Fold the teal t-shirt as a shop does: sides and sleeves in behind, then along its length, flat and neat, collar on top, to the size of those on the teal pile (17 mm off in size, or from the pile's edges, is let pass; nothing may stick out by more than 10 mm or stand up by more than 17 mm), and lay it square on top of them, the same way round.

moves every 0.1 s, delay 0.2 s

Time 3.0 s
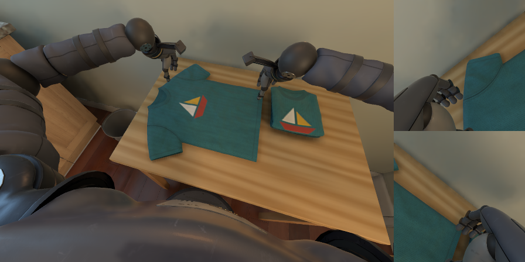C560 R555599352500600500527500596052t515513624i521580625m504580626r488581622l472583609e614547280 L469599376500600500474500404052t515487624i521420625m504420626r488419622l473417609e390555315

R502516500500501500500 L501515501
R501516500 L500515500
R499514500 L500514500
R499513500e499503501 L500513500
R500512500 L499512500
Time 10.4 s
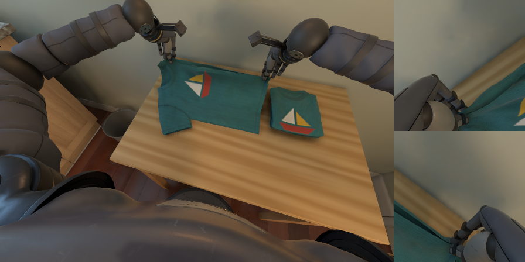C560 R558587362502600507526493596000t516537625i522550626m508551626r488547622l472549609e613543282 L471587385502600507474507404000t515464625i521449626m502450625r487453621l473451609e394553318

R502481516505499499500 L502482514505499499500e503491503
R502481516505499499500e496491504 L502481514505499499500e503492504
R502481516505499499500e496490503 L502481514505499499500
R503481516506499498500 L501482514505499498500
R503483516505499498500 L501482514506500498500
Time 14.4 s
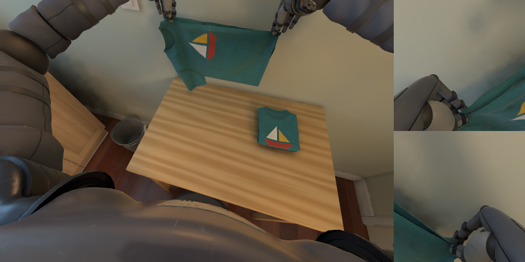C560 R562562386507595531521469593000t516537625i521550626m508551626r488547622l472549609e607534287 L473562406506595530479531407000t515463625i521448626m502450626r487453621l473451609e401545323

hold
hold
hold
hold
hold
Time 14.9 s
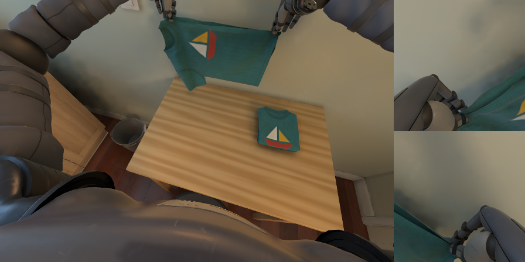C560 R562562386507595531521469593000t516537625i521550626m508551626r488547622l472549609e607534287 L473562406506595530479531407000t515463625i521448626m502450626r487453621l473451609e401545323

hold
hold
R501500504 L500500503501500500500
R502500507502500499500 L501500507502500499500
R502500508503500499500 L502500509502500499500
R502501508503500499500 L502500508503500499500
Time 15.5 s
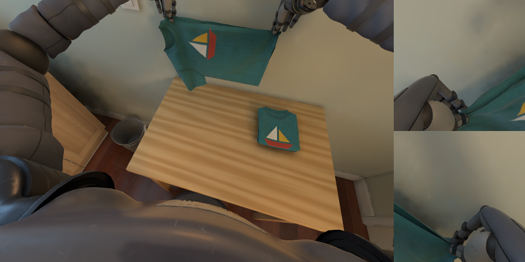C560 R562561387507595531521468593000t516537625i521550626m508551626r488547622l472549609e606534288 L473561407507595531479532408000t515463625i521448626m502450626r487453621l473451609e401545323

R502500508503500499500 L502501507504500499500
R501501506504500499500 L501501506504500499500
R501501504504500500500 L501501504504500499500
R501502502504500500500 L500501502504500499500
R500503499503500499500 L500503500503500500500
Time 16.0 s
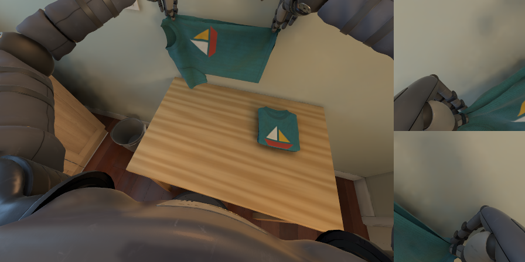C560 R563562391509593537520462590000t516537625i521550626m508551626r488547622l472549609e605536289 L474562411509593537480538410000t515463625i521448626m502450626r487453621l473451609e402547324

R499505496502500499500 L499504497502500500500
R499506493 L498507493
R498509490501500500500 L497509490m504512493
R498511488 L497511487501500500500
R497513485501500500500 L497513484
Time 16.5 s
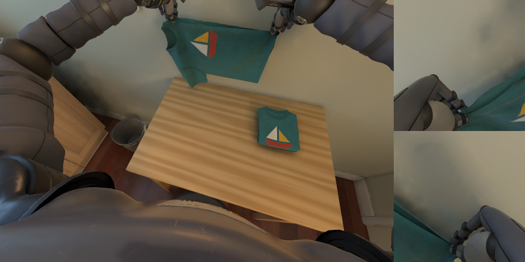C560 R563564390509591541520458589000t516537625i521550626m508551626r488547622l472549609e607538288 L474565410509591540480541411000t515463625i521448626m501450626r487453621l473451609e400549323

R495515479e509503491 L495515479501500500500
R494517473501500500500e511505489 L494517474e482505487
R493519469e511509489 L493519469501500499500
R493521467501500499500e511511489 L493520467
R493525466e511513489 L492525466501500500500
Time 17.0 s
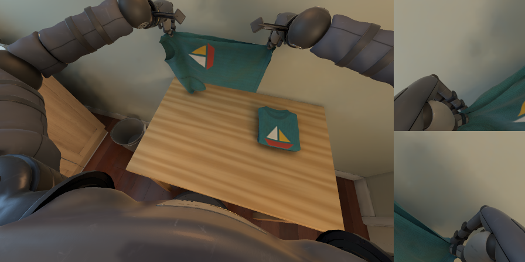C560 R560572379509590542520457588000t516537625i521550626m508551626r488547622l472549609e612541283 L471572399509590542480543412000t515463625i521448626m501450626r487453621l473451609e393553318

R492526466501500500500 L492526466
R492528465501500500500 L492529465501500500500
R492528464e507515490 L492528464
R492530463501500500500e504515492 L492530463501500500500
R492531464e503516493 L492530463
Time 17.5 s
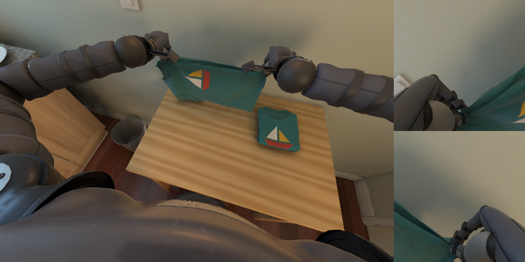C560 R556586360510589544520454587000t516537625i521550626m508551626r488547622l472549609e617549277 L467586380510589544480546413000t515463625i521448626m501450626r487453621l473451609e383557308

R493531465501500499500 L492531465501500500500
R492530466 L492530467
R492530467501500500500 L492530467501500499500
R493529468501500500500e499520495 L492528467
R493528468501500499500e497519497 L493528468501500500500
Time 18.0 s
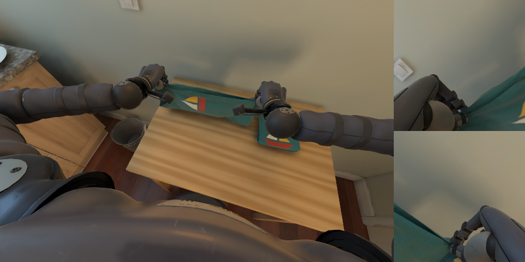C560 R552602341510588546519452586000t516537625i521550626m508551626r488547622l472549609e619558273 L463602361510588546481547414000t515463625i521448626m501450626r487453621l473451609e376562298

R493527469502500499500e496521496 L494528470502500500500
R493527471e496522495 L494527472502500500500
R494526473501500500500e495522495 L493526473
R495524475501500500500e495520495 L494524475501500500500
R495523477501500499500e494519496 L495522477
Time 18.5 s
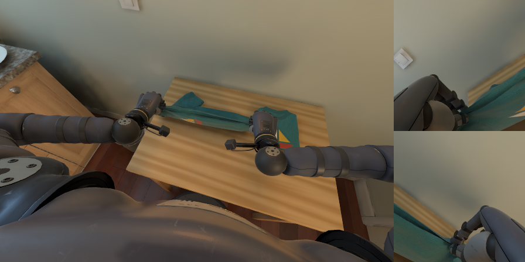C560 R548617325511587549519450584000t516537625i521550626m508551626r488547622l472549609e617570271 L459617345511586549481550416000t515463625i521448626m501450626r487453621l473451609e372566290

R495521480501500499500e494518496 L496521479501500500500
R496520482501500500500e494516496 L496520481501500500500
R497518483501500500500e495515495 L496518483501500500500
R497516484e496517490 L496516485501500499500
R497515486501500500500e497519486 L497515486501500499500
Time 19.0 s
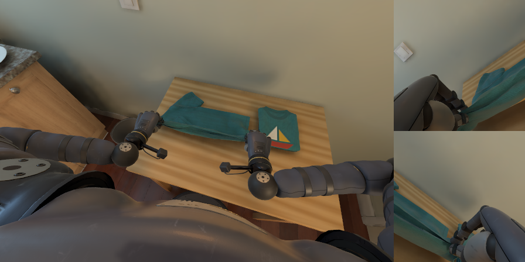C560 R546629314511585551519448583000t516537625i521550626m508551626r488547622l472549609e614580268 L457629334511585551481552417000t515463625i521448626m501450626r487453621l473451609e371571286

R497513488e497516487 L497513487501500500500
R498512489501500500500e498515486 L498512489
R498511490e498514485 L498511491501500500500
R498510491e498511488 L498510491
R499508492501500499500 L498508492
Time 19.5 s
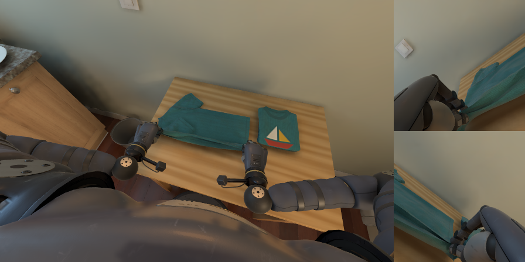C560 R544636307511584552519446582000t516537625i521550626m508551626r488547622l472549609e613589262 L455636327512584552482554418000t515463625i521448626m501450626r487453621l473451609e371574283

R499505495 L499505496
hold
hold
hold
R500500500
R500501500 L500500500
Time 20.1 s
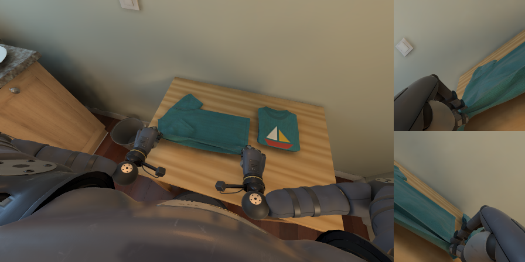C560 R543639304512584553518445582000t516537625i521550626m508551626r488547622l472549609e611593259 L455639324512584553482554418000t515463625i521448626m501450626r487453621l473451609e372576283

R500503499 L499503499
R500506498 L499507498
R500509498 L500509497
R500510497 L500510497e504505503
R499509497 L499509498
R499507498 L499507499
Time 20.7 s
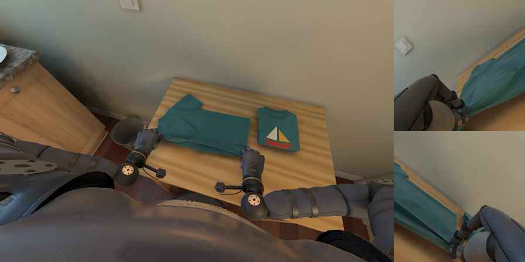C560 R543641304512584553518445582000t516537625i521550626m508551626r488547622l472549609e611594258 L455641324512584553482554418000t515463625i521448626m501450626r487453621l473451609e372578283

R500504499
hold
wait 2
R500500499t505542477 L500500499t506458476
R500500498t503533484i498482492m496492495r499505500l499504501e501502495 L499500498t504467484i498519491m503506495r499495501l498495501
R499500497t500508496i500505500m496508499r499513501l498514502e501504492 L499499497t501492496i500497500m502490500r499482502l498488501
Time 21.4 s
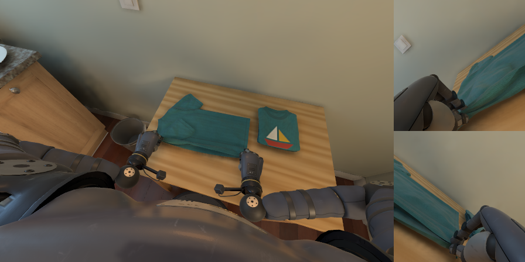C560 R543644303512584553518445582000t516537625i521550626m509551626r488547622l472549609e610595257 L454644323512584553482554418000t515463625i521448626m501450626r487453621l473451609e373579283

R499499497t499484500i500519501m498517500r499523501l498524501e501504492 L500498497t500516500i500483500m501483500r500475500l499476501
R499498497t500477501i500522500m499522500r500523500l500519499e501502495 L500498497t500522501i499480500m501481500r500482500l501481500
R500498498t500478501i500519499m499517500r501514499l502513498 L499499498t500522500i499480498m501484499r501491499l501488499
R500498498t500491500i500509499r501507499l502507499 L499499498t500509500i500491499m501491500r501494499l501493498
R500498498m500502500 L499498497l501495499
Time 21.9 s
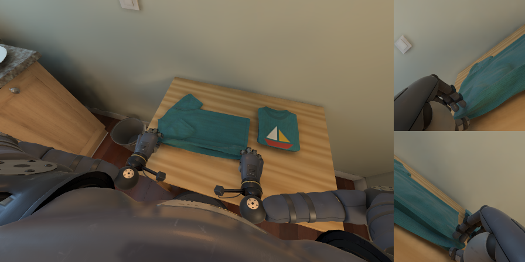C560 R543644302512584553518445582026t515527625i521567627m505567626r486569623l470571611e611596254 L454644322512584553482554418025t515474625i521433627m503433625r487430622l471429611e373579283

R499498498t499497500 L500498497i500501500
R499498498t500499500i500499500 L500497498i500501500
R499497498 L500497498
R500496498t500501500 L499496499t500499500
R500495498 L499495498501500500500
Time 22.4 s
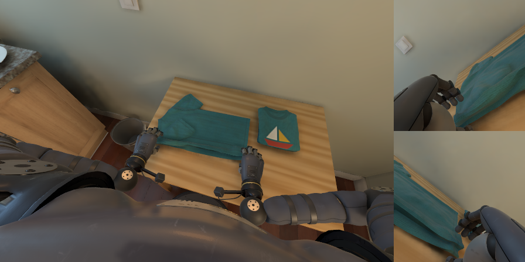C560 R543643301512584553518445582043t515517624i521576626m504575626r487576622l472578610e611596254 L454643320512584553482554418043t515483625i521425625m504424625r488424621l473422609e372578282

R500494498501500500500e501502493 L500494498502500500500
R500493498502500500500e502504490 L500493498
R500491498e501503491 L500491498501500499500
R499490498502500500500 L500490498502500499500
R500489499 L499490499
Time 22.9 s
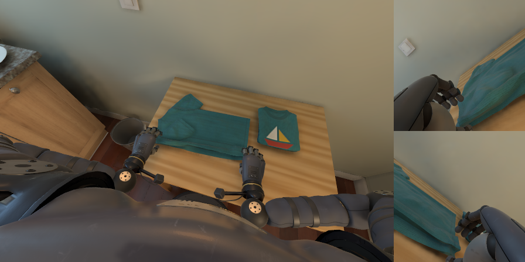C560 R543640300512583554518444581042t515518624i521575626m504575626r487576622l472578610e611597251 L454640319512583554482555419042t515482625i521425625m504424625r488424621l473422609e372577282

R500488502501500499500 L500488502501500500500
R501487506501500499500 L502487507501500500500
R502488510502500500500 L503487510502500500500
R503488514 L503488513
R504490516499500500500 L503490515499500500500
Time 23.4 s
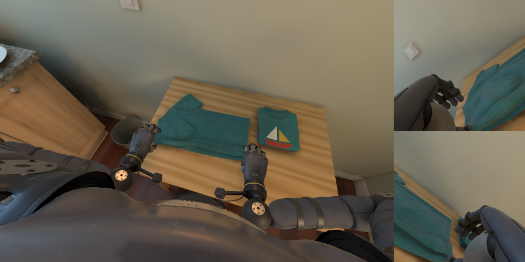C560 R543634300513582556518442580042t515518624i521575626m504575626r487576622l472578610e612597251 L454634320512582556482558420042t515482625i521425625m504424625r488424621l473422609e370574281

R504491517498500500500e504490509 L504491517498500500500
R504492518497500501500e504488510 L504492519497500500500
R505493520497500501500e504488509 L505494521497500500500
R505495523497500501500e504489509 L505495523497500501500
R505497523497500501500e503490508 L505496522497500501500
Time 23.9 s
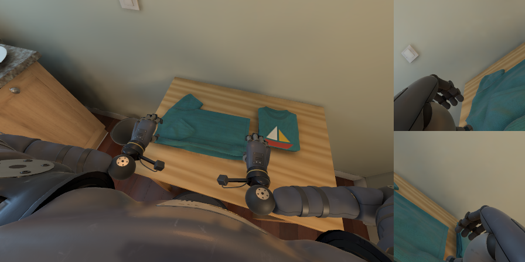C560 R544629309512583555518444581042t515518624i521575626m504575626r487576622l472578610e614592255 L456629329512583555482556419042t515482625i521425625m504424625r488424621l473422609e370572283

R504498515e502494505 L503497514
L501499505
hold
hold
hold
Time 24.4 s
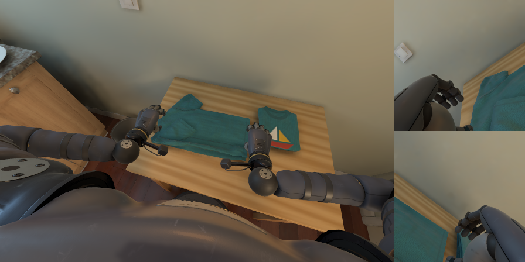C560 R546627317511585551519447583042t515518624i521575626m504575626r487576622l472578610e615588258 L458627337511585551482553417042t515482625i521425625m504424625r488424621l473422609e371571286

R500501500 L500501500
Re499498499 Le502498502
Re499495499 L500501500e502496503
Re498493499 Le503495502
R500501500e498493499 Le503495501
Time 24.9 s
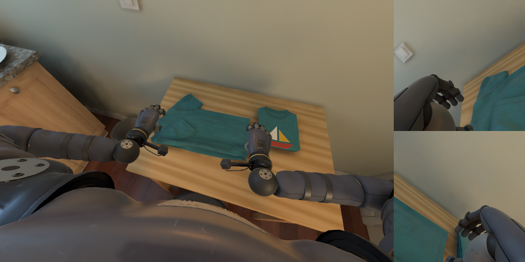C560 R546628317511585552519447583042t515518624i521575626m504575626r487576622l472578610e615588257 L457628337511585552482553417042t515482625i521425625m504424625r488424621l473422609e372571287

Re498491498 Le503494501
Re497490498 Le504493501
Re497488498 L500501499e504491501
Re496487498 Le505491501
Re496487498 Le505490501
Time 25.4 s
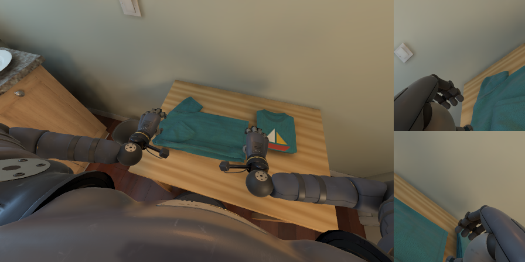C560 R546634317511585552519447583042t515518624i521575626m504575626r487576622l472578610e614590257 L457634337511585552482553417042t515482625i521425625m504424625r488424621l473422609e373574287

R500501500e496487498 Le506490501
Re495486499 Le506490501
Re495486499 Le506489501
Re495486499 Le506490501
Re495487499 Le506490501
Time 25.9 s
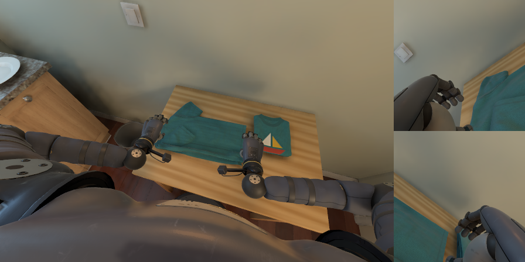C560 R546645317512585552519447583042t515518624i521575626m504575626r487576622l472578610e612594256 L458645337511585552482553417042t515482625i521425625m504424625r488424621l473422609e376579288

Re495487499 Le506490501
Re494487499 Le506490500
Re494486499 Le507490500
Re494486499 Le507489500
R500499500e493486500 Le508489501
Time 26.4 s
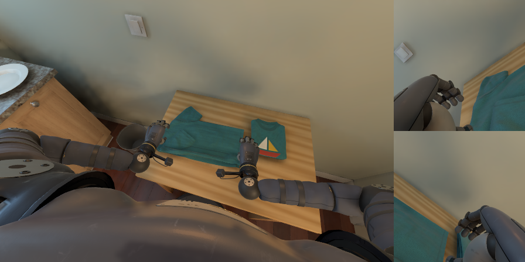C560 R546656317511585552519447583042t515518624i521575626m504575626r487576622l472578610e609597255 L458656337512585552482553417042t515482625i521425625m504424625r488424621l473422609e379585288

Re493487500 L500499500e507490500
Re494489500 Le506492500
Re496492500 Le505494500
Re497494500 Le504495500
hold
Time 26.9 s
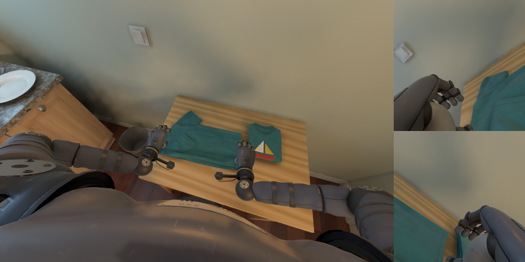C560 R546666317511585552519447583042t515518624i521575626m504575626r487576622l472578610e606601255 L458666337511585552482553417042t515482625i521425625m504424625r488424621l473422609e383590289

Re499496500 Le502497500
hold
hold
hold
hold
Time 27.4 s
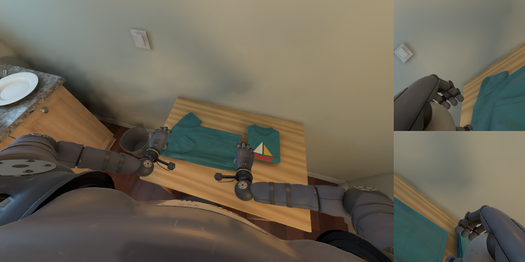C560 R546670317511585552519447583042t515518624i521575626m504575626r487576622l472578610e604602255 L458670337512585552482553417042t515482625i521425625m504424625r488424621l473422609e384592289

R500499500498500500500 L504499504498500501500
R500500500496500500500 L509499508496500501500
R500501501495500501500 L513500510495500501500
R500502501494500502500 L514501511494500501500
R501503501493500502500 L515502513493500502500
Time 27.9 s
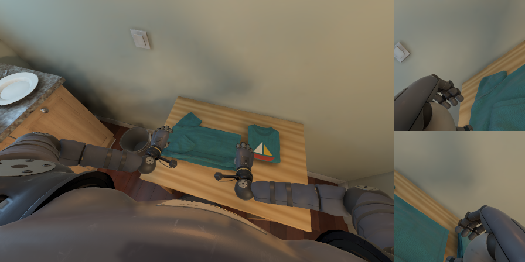C560 R546670317511587548519450585042t515518624i521575626m504575626r487576622l472578610e605602256 L460670339511587548481550415042t515482625i521425625m504424625r488424621l473422609e385592290

R501505501492500502500 L516503514493500502500
R500506501491500502500 L516505513492500502500
R499507501491500502500 L515507514491500502500
R500508501490500502500 L514508513490500502500
R500509501490500502500 L514509512490500502500e515499516
